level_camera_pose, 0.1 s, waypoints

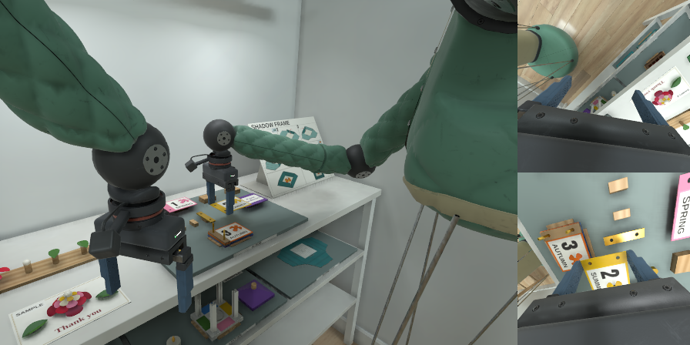R -103 366 805, 0 100 0, -69 0 73, 80. L -154 306 359, 0 100 1, -96 0 27, 110. Base. Camera 442, 1 31 95, 100 -3 0
R474592451500600500431500573080 L461576340500600501404500527110 B500500500

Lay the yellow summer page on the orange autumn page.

R476592431500600500431500572073 L462576340500600500404500527110
